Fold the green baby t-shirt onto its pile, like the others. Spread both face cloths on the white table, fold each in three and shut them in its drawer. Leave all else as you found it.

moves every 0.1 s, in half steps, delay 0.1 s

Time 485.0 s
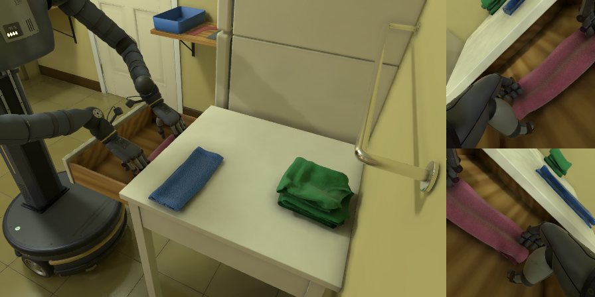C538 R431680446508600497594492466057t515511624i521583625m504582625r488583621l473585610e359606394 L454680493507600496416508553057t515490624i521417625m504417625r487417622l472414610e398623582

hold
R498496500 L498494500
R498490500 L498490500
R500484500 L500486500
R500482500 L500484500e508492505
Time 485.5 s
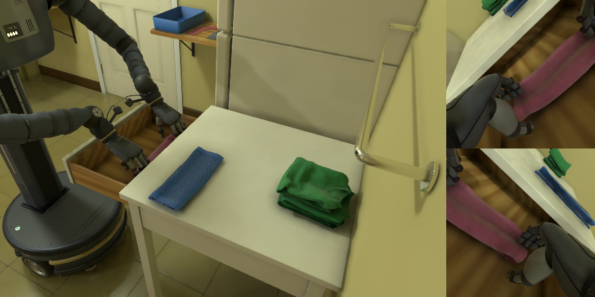C538 R431678446508600497594492466057t515511624i521583625m504582625r488583621l473585610e359605394 L454678493507600496416508553057t515490624i521417625m504417625r487417622l472414610e398623583

R500480500e504488494 L500480500e509490507
R500478500e505486492 L500478502e506492506
R498476500e503488492 L500476502e506492506
R500472500e501488492 L500472500
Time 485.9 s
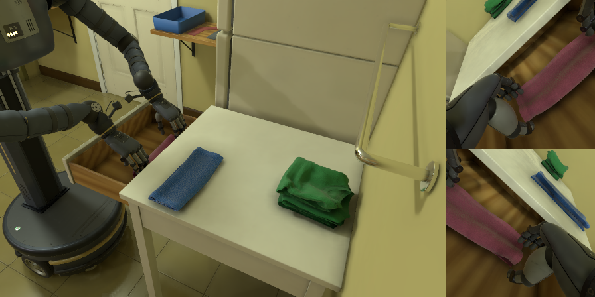C538 R431673446508600497594492466057t515511624i521583625m504582625r488583621l473585610e360603392 L454673493507600496416508553057t515490624i521417625m504417625r487417622l472414610e400621584

R500468500e501486492 L500466498
R500464496500502500500t500501500e501482488 L500462496t500499500i500501500m500501500r500501500l500501500
R502456494e501480486 L500458494
R501450492t500502500i500499500r500499500l500499500e501476484 L501452492t500498500
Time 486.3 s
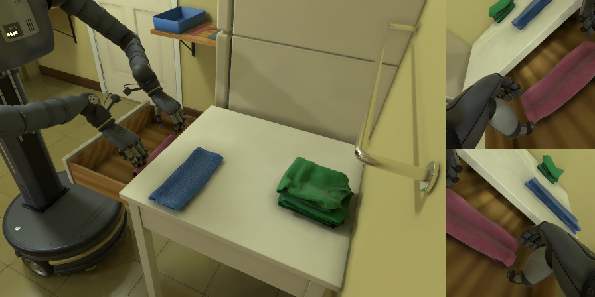C538 R431667446508600497593491465056t515511624i521583625m504582625r488583621l473585610e360600391 L454667492507600496416508553057t515489624i521417625m504417625r487417622l472415610e401619584

R501448490t500501500m500499500e498472480 L501448488t500499500
R501448488m501500500e498472480 L501448486t500499500r500501500l500501500
R501452484i500499500m500499500r500499500e496472480 L503450484i500501500m500501500
R505456482500500500500t500501500l500499500 L505454482
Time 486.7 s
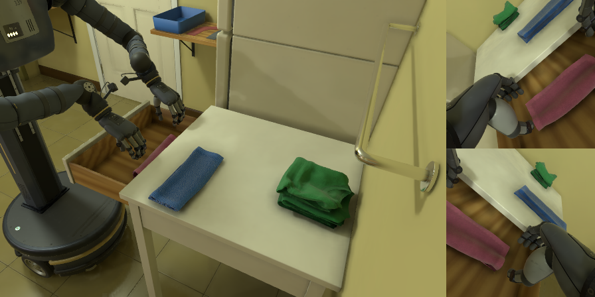C538 R431654443508600497593491465055t515512624i521582625m504582625r488582621l473584610e360593386 L454654489507600496416508553055t515488624i521418625m504418625r488418622l472416610e406617582

R510456475m500499500 L510458475t500495500i500503500m500502500
R516460469m501500500r500499500 L517460467t500499500i500501500m500501500r500501500
R525462458500500498500i500499500m500499500 L527462456498500498500
R532464449m500500501 L534464449498502498500l500501500
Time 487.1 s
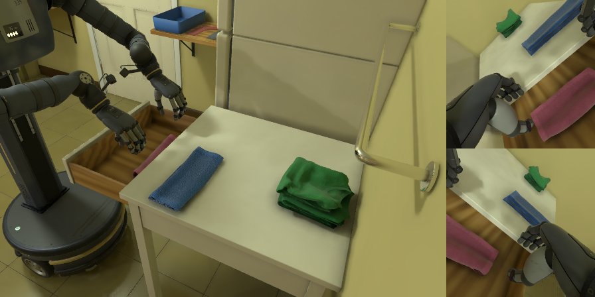C538 R434646437508600497593491465054t515513624i521581625m504581625r488582621l473583610e359589383 L457646484507600495416509554051t515486624i521420625m504419625r488418622l472416610e410616577

R536468447500502498500m500499500e493472485 L540468445
R538474445e495472486 L542474443
R538482445 L540482443
R534488447 L536488445498502498500
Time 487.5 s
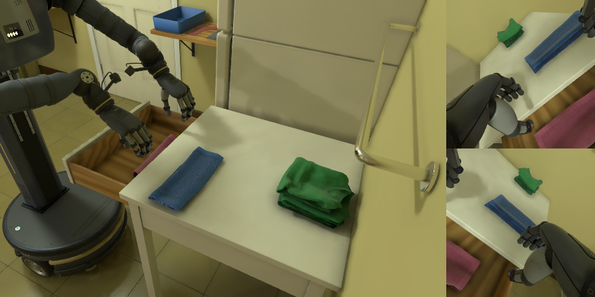C538 R443639424509600497593490464053t515513624i521581625m504580625r488581621l473583610e357582379 L467639470507600495416509554052t515487624i521420625m504419625r488419622l472417610e417613561

R530496449500502498500 L532494449
R526500454 L528500454
R527502456 L527502456
R527502458500502500500 L527504456
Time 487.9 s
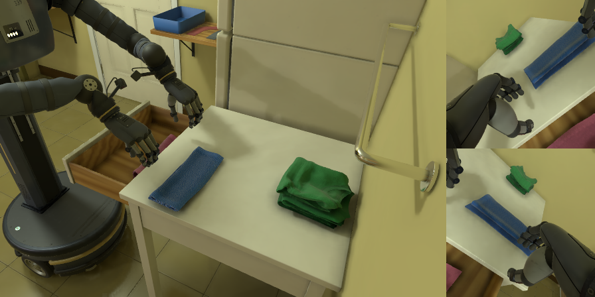C538 R449639413510599497593489464053t515513624i521581625m504580625r488581621l473583610e356581378 L473639459508600494417510555052t515487624i521420625m504419625r488419622l472417610e420610549

R523504458 L525506458
R523506460e502492500 L523506460
R521510462 L521508462
R519510466 L519510462
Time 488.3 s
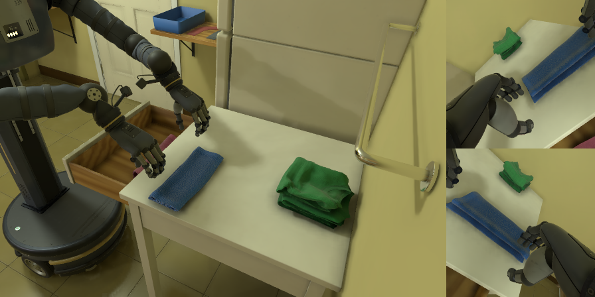C538 R455640404510599497592490463053t515513624i521581625m504580625r488581621l473583610e356580378 L479640450508600494417510555052t515487624i521420625m504419625r488419622l472417610e421608539

R518512469 L517512467
R518512469 L518512469
R516512473 L516512473
R512512477500502500500 L512512477
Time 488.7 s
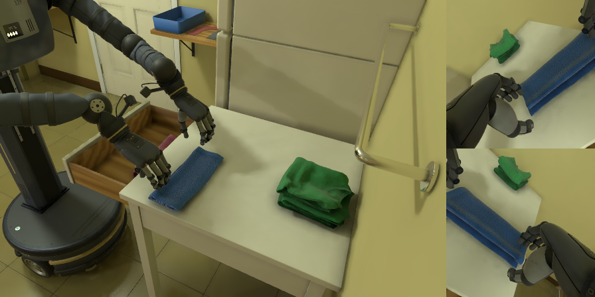C538 R458643398510599497592490463053t515513624i521581625m504580625r488581621l473583610e357581379 L482643443508600494417510555052t515487624i521420625m504419625r488419622l472417610e420605531

R507506485 L507506485
hold
hold
hold
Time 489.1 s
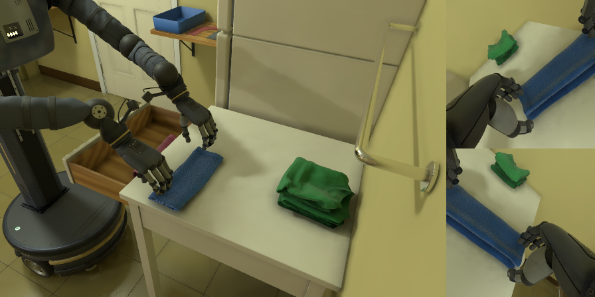C538 R459644396510599497592490462053t515513624i521581625m504580625r488581621l473583610e358582380 L483644441508599494417510555052t515487624i521420625m504419625r488419622l472417610e420604528

R500500500
hold
R500502500 L500502500
R500506502498500500500 L500506500
R500510502 L500508500502498498500
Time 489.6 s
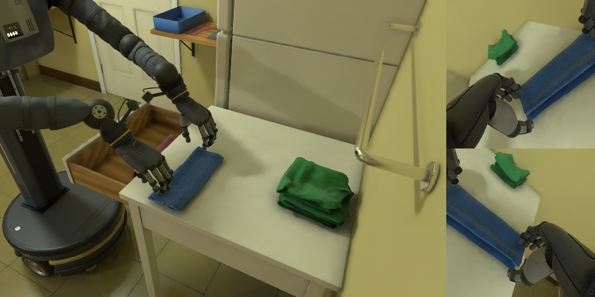C538 R460645396510599496592490462053t515513624i521581625m504580625r488581621l473583610e358582380 L483645441508599494417510555052t515487624i521420625m504419625r488419622l472417610e420605528

R498512500 L498510502
R498512500 L498514502500500500500
R500514500 L500514502
R500516502 L500514500
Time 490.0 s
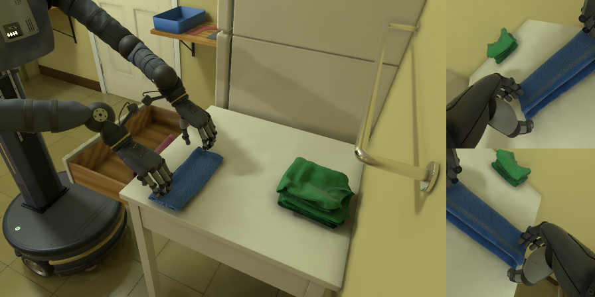C538 R459648396509599496592490462053t515513624i521581625m504580625r488581621l473583610e358583380 L483647441509599495417510555052t515487624i521420625m504419625r488419622l472417610e419606528

R500514502 L498514500
R500514500 L498514500
R498514500 L500514502
R498512500 L500512502
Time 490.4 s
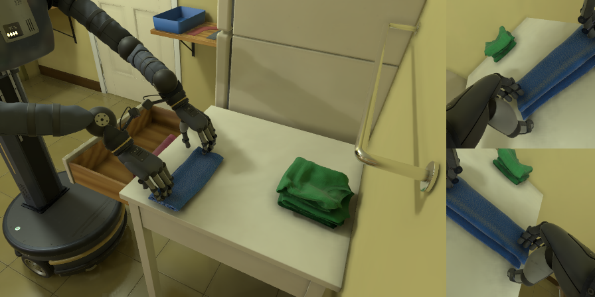C538 R459651396509599496592490462053t515513624i521581625m504580625r488581621l473583610e358585381 L483651441509599494417511555052t515487624i521420625m504419625r488419622l472417610e418607528

R500510500 L498510500
R500506500 L498508500
hold
Lm500501500
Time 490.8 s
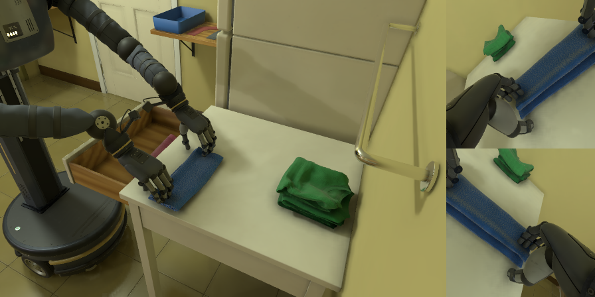C538 R459652396510599496592489462053t515513624i521581625m504581625r488581621l473583610e358586381 L483652441509599494417511554052t515487624i521419625m504419625r488419622l472417610e418607528

hold
hold
Li499501500
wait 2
R496502504m499500501 L496502506
R495502510i500499500 L493502513500498502500m500501500e503504518
R491502513500498500500e498496496 L491502517i500501500e504504522
R491502515m500499500 L491502517
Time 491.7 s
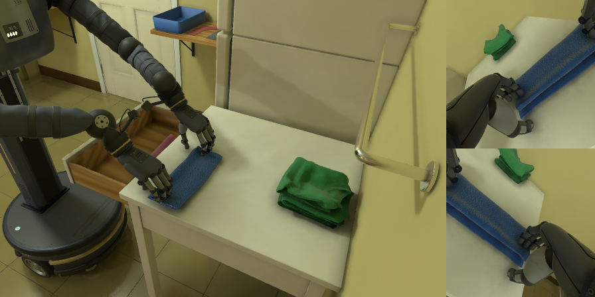C538 R458652398510599496592489463053t515513624i521581625m503581626r488581621l473583610e358586381 L482652443509599494416511554052t515487624i521419625m504419625r488419622l472417610e418608531

R491500515 L489504517
R489502517 L489504517m500502500
R489502517m500498499 L489502519i501501500
R489502519502498500500 L488502521500498500500
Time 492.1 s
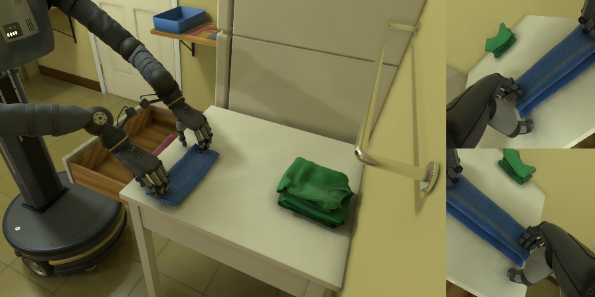C538 R456652401510599495592489463053t515513624i521580625m504581626r488581621l473583610e357586381 L479652447509599494416511554052t515487624i521420625m504420625r488419622l472417610e418610535

R489502519 L488502521
R487502519 L487502519
R487502519m501499500 L487502519
R487500517500498500500 L487502519
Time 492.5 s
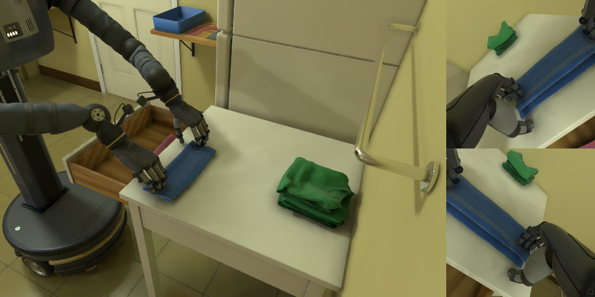C538 R453652405510599496593489464052t515513624i521580625m504580625r488581621l473583610e356587380 L477652451510599494416511553052t515487624i521420625m504420625r488419622l472417610e417612540

R487500517 L487502519
R489502519m500500501 L485502519i499500500
R489502517500500500500 L487502519500498500500
R489500517 L487504519m500500499
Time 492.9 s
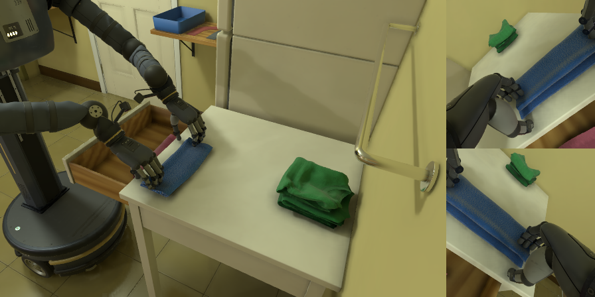C538 R451652409511599496593488464052t515513624i521580625m504580626r488581621l473583610e355587380 L474652455510599494416512553052t515487624i521420625m504420625r488419622l472417610e416614545

R489502515 L487502517
R489502515 L487502515
R489502513500500498500 L487502513m500501500
R489502513e496498496 L489502513500498500500m500501501
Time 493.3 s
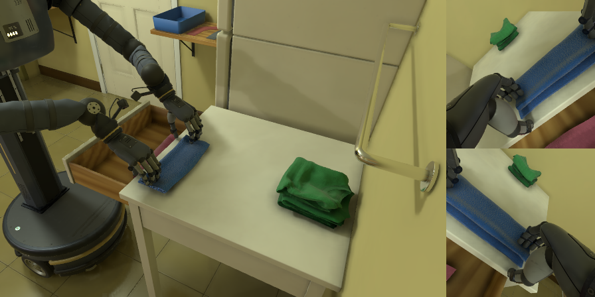C538 R449652412511599496593488464052t515513624i521580625m504580626r488581621l473583610e354588380 L471652457510599494416512552052t515487624i521419625m504419624r488419622l472417610e415615548

R489504511498500496500 L489504513498498496500
R491504511495498492500 L489506511495500492500i500501500
R489508511495500486500m500499499 L489508511493500487500
R489508509492500481500 L489510511489500483500i501501500
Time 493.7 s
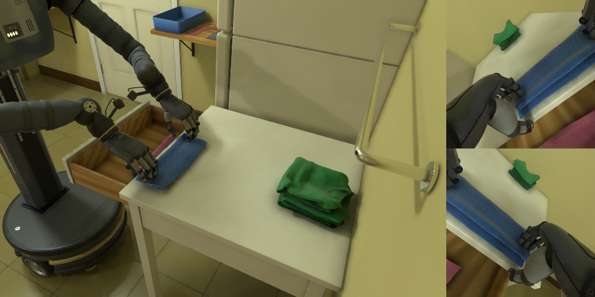C538 R447653414517598493592482465052t515513624i521580625m504580626r488581621l473583610e353589379 L469652460515598491416517551052t515487624i521419625m504419625r488419622l472417610e414618552

R490510507492500477500 L489510509486500479500e475522534
R490512507490500473500i500500501 L489512509486498477500e470524530
R492512507490500473500 L489512507486498475500
R492510507492500475500 L490512507486500477500
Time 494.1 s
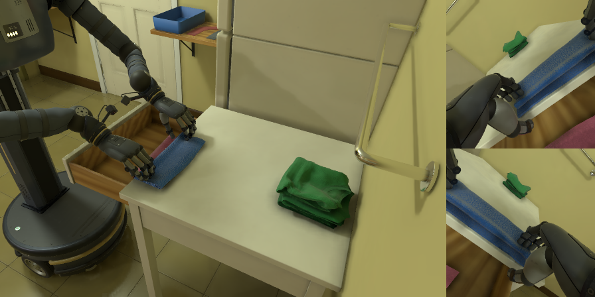C538 R445655416537592486586461468053t515513624i521581626m504581625r488581621l473583610e347597380 L467654462533592480421539547052t515487624i521419625m504419625r488419622l472417610e406624560

R492508507492500477500i500499500 L490512507486500479500
R492510507492500479500 L492510505488500481500i500502500
R494510506492500481500i500499499e491520509 L492510503488500481500i499502500
R494508504492500481500e495518508 L494510502488500481500m500502500
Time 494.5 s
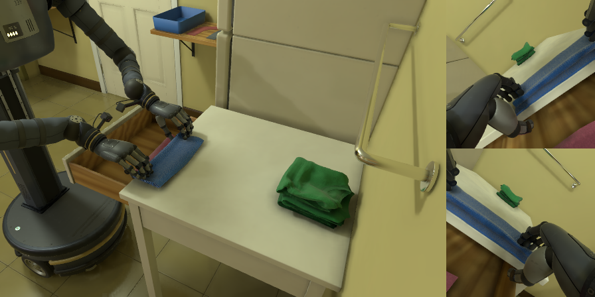C538 R444656417551584481578445470053t515513624i521581626m504581625r488581621l473583610e344602381 L466656463547584472428554543052t515487624i521420625m504419626r488419622l472417610e398629563

R494508504492500481500 L494508502489500483500
R496508504493500483500 L494508502491500485500
R496508502493500483500m500499501 L496508502491500485500
R496508502493502485500 L496508502491500485500
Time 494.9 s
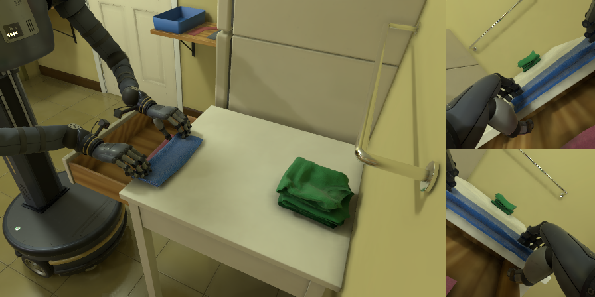C538 R443657417562575476570433474053t515513624i521581625m504581625r488581621l473583610e342607383 L465657463557575466435566538052t515487624i521420625m504419626r488419622l472417610e390634564

R496508502495502486500 L496508502491500485500m500502499
R498506502495500486500 L496508502491500487500
R498506502495500486500i500499500 L496506500493498489500
R498504502497500488500 L498506500495498490500
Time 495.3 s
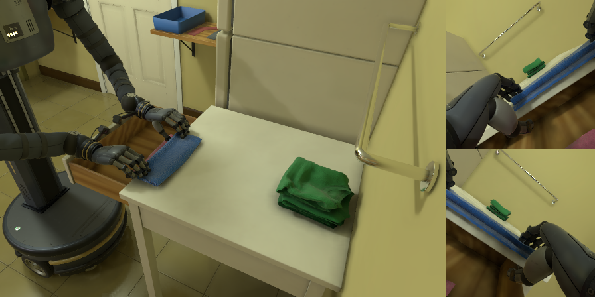C538 R443658418569567473563426476053t515513624i521581625m504581626r488581621l473583610e341610385 L465658464563568462442574534052t515487624i521420625m504420625r488419622l472417610e385637563

R498504500498500494500m500498499 L498504500496500494500i501502500
L500502500
R500500500500500500500 Lm500501500
Ri500498500
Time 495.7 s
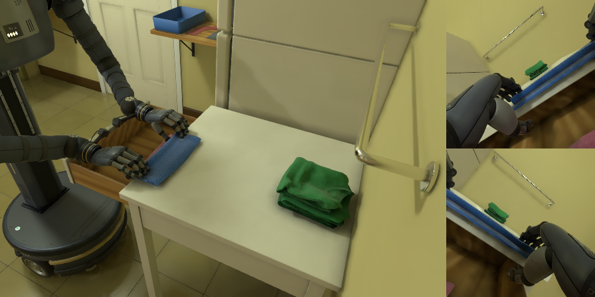C538 R443658418572564472560423477053t515513624i521581625m504581625r488581621l473583610e341611387 L465658464566564461444577532052t515487624i521420625m504420625r488419622l472417610e382638562

Ri500499500m500499500r500497500l500498500 Lt500499500i500501500r500503500l500502500
Rt500505500i500497500m500498500r500494500l500494500 L502500498502500500500t500495500i499503500r500506500l500506500
R502498500t500503500i500497500m500497500r500497500l500499500 L502498498t500497500m500503500r500503500l500501500
R502496500500500498500t500503500i500498500m500499500r500496500l500496500 L502498498500502498500t500497500i500502500m500501500r500504500l500504500
Rt500507499i500495499m500497499r500496500l500496500 L502498500t500492499i500505499m500503500r500503500l500503500
R500498500t499500500i500499500m500498500r500497500l500497499 L500498500t500501500i500501500m500501500
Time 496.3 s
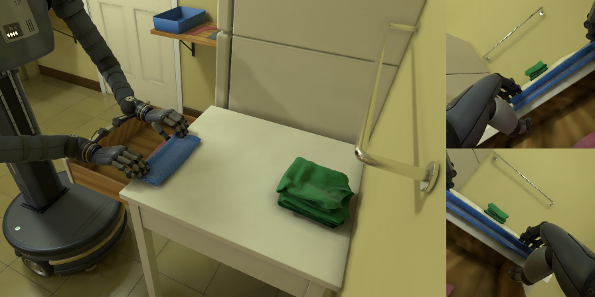C538 R443658418572564472559423477048t516516624i521579625m504579625r488576622l473579610e341611387 L465657463566564461445577533047t515483624i521422625m504421625r488424622l472422610e382638562

R500496500t500504500i500497500m500498500r500497500l500497500 L500498500t500496500i500503500m500502500r500503500l500503500
R500496500m500497500 L500498500i500503500m500503500
R500496502500500498500t500504500i500495500m500495500r500497500l500497500 L500496500500500498500t500496500i500505500m500505500r500503500l500503500
R498498502t500503500i500495500m500495500 L498496500t500497500i500505500
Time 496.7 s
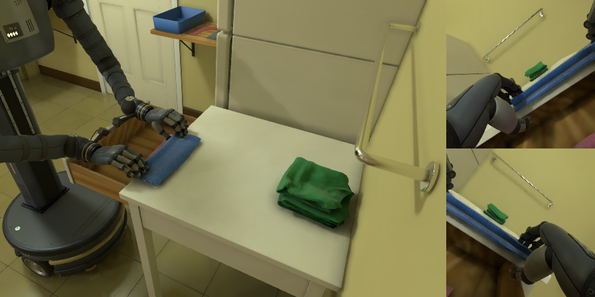C538 R443657418572563472559423477041t515520624i521576625m504577625r488573622l473575610e341611386 L465657463566564461446577533040t515479624i521424625m504423625r488427622l472425610e382638562

R498498502500500498500t500504500i500495500m500495500r500496500l499497500 L498498500498500498500t500497500i500505500m500505500r500503500l500503500
R496498500i500495500m500495500 L498498502t500497500i500505500m500505500
R496498500498502498500t500501500i500499500m500499500r500496500l500497500 L496498502t499497500i500505500m500505500r500503500l500503500
R498498502t500506499i500496499m500498499r500497500l500496500 L496498500500500498500t499497500i500505500m500505500
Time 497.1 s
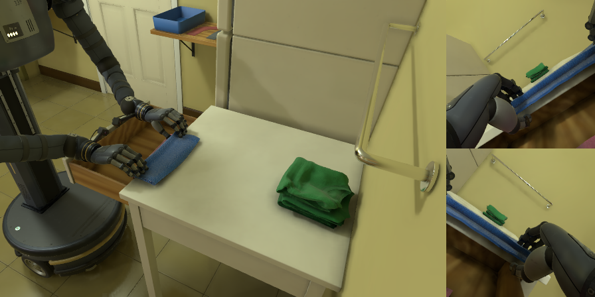C538 R442656418573562472558422477032t516524624i521571625m504571625r488569622l472572609e341612386 L465656463567562460447578532032t516476624i521429626m504429625r488431622l472429610e382638562

R498498502500500500500t499503500i500495500m500495500r500497500 L496498500t500497500i500503500m500501500r500504500l500504500
R496498502t499503500m500495500 L496498502i500504500m500503500r500502500
R496496500t500502500m500496500r500497500l500497500 L496498502t500497499i500504499r500505500l500505500
R496496502t500499500i500499500m500499500r500496500l500496500 L496498502t501491498i500507498m500504499
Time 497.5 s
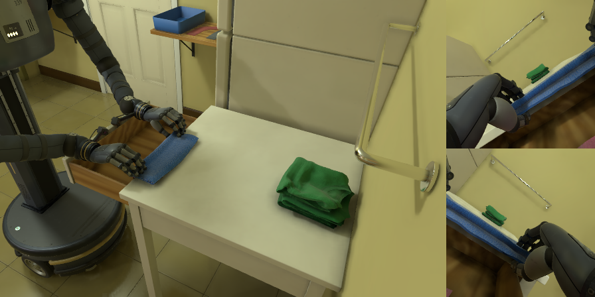C538 R442656419573562471557421477026t515527624i521567625m504569626r488566622l472568609e340612386 L464655464568562460447579532027t515473624i521431626m504431626r488434622l472432610e381638563

Rt501506499i500496499m500498499r500496500l500496500 L498496500t501486496i500509497m500505498r500504500l500504499
R496498502t501511497i500493498m500496499l500497500 L498496500t501487497i500508498e504496504
R496496502t501514496i500492497 L496496500i500506499m500503499r500502500e504496506
R496496502t501511497i500493498m500496499r500498500l500499500 L496496502i500505499m500502500l500501500
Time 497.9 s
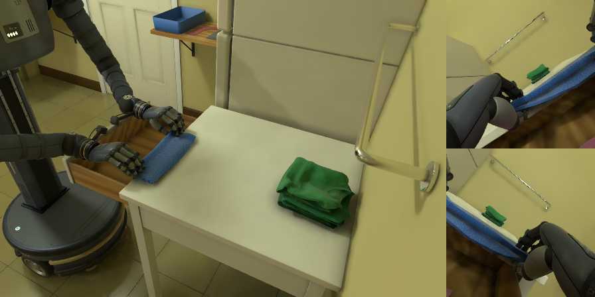C538 R441655419573562471557421477014t516535622i521562624m504565625r488562622l472564609e340611386 L463655464568562460447579532009t516461621i521438624m504436624r488438622l472437609e382638564

Rm500497499l500499500 L496496502t500496499i500506499m500503500r500502500l500502500
R498498500l500498500 Lm500503500r500502500
Rt500505499i499495499m500497499r500498500 Lt501495499i499506499m500503500r500502500l500502500
Rl500498500 Lt501494498i499507498m500503499r500502500l500502500
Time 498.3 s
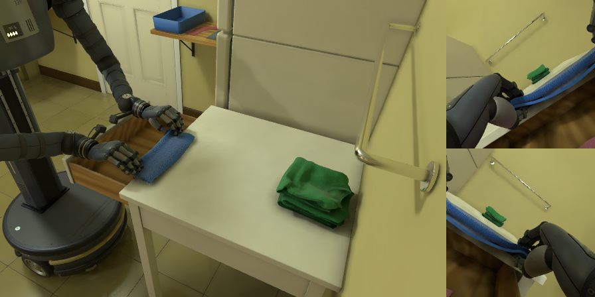C538 R441654419573562471557421477007t516540621i521561624m504563624r488560622l473562609e340611386 L463654464568562460447579532007t516460622i521439625m504438625r488441622l472439609e381638564

Lm500503499r500502500
Rt500506499i500494499m500497500r500498500l500498500 Lt501493498i500507498m500504499r500502500l501502500
Rt500506498
Ri500493498m500496499
Rt500507497i500492498m500496499r500498500l500498500 Li500508498r500501500
Lt501492498l500501500
Lm500504499r500501500
Rm500496499 Li499508497r500501500
Rt501508498r500499500 Lt500491497i499509497r500502500l500501500
Lm501504499
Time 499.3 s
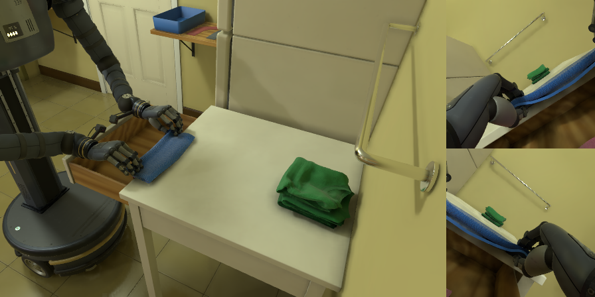C538 R441654419573562471557421477006t516539622i521559625m504561625r488556622l473558609e340611386 L462654464568562460447579532005t516460622i521440625m504440625r488445622l473443609e381638564

Rt501509498l500499500 Ll500501500
R500500500t500509497i499492498m501496499r500498500 L500500500
R500494500500500502500t500509497e504490494 L500494500500500502500i499510497m500504498
R500488500500498504500i499491497m501495498l500499500 L500488500500500506500l500501500
R500484500502498506500t501510496m500495498l500499500 L500484502502500506500
R498482500502498506500m500495498r500499500 L500482502502500506500m500504499
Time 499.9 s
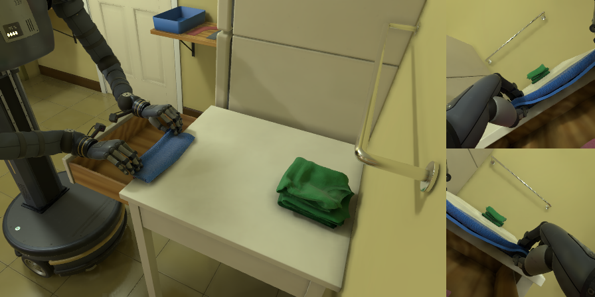C538 R440653419572563472559423478005t516540623i521559625m504560625r488555622l473557609e340609384 L462652464566564460445577532004t516460623i521441625m504440625r488446622l473444609e383637565

R498480502502498506500i500491497l500499500 L498480504502500506500
R498480502503500508500 L498482504504502506500
R498482504503500508500 L496484506504502506500t501490496r500501500
R496484506503500508500 L497486508505500508500m500504498
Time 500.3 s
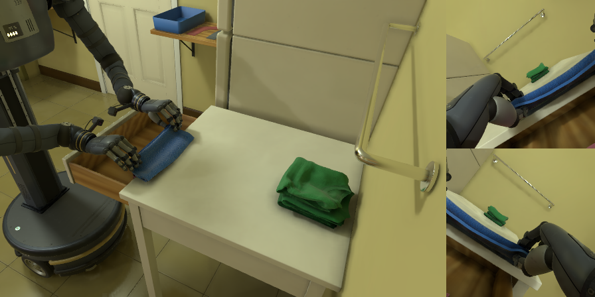C538 R440649420569568474563426476005t516540623i521559625m504560625r488554622l473556609e339606382 L462649465563568462442574535004t516460623i520441625m504441625r488446622l473444609e386635568

R493488509503500508500 L495486510505500510500
R491488511505500510500 L493488513507500510500
R489490517505500512500 L487492517507500510500
R486492525503500512500 L484492525507500510500
